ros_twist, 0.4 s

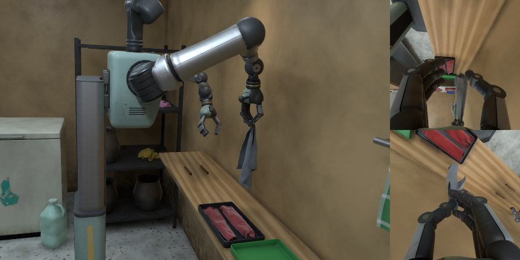R 545 -68 418, 11 9 -99, -58 81 1, 0, tips 0 -6 144, 23 -3 144, 0 9 149, -23 0 144. L 497 276 286, 1 -53 -85, 100 0 1, 40, tips 0 30 145, 23 -28 146, 0 -29 147, -23 -28 146. Base. Camera -122 -1311 691, 31 92 -23, 95 -30 6

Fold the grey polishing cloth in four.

right_twist: {linear: {x: -0.022, y: 0.060, z: 0.009}, angular: {x: 0.07, y: 0.10, z: -0.52}}
right_gripper: {position: 0.000}
right_thumb: {thumb_x: 0.000, thumb_y: 0.000, thumb_z: 0.000}
right_index: {index_x: 0.000, index_y: 0.000, index_z: 0.000}
right_middle: {middle_x: 0.000, middle_y: 0.000, middle_z: 0.000}
right_ring: {ring_x: 0.000, ring_y: 0.000, ring_z: 0.000}
left_twist: {linear: {x: 0.000, y: 0.007, z: -0.031}, angular: {x: -0.28, y: 0.02, z: 0.00}}
left_gripper: {position: 0.040}
left_thumb: {thumb_x: 0.000, thumb_y: 0.000, thumb_z: 0.000}
left_index: {index_x: 0.000, index_y: 0.000, index_z: 0.000}
left_middle: {middle_x: 0.000, middle_y: 0.000, middle_z: 0.000}
left_ring: {ring_x: 0.000, ring_y: 0.000, ring_z: 0.000}
cmd_vel: {linear: {x: 0.000, y: 0.000}, angular: {z: 0.000}}
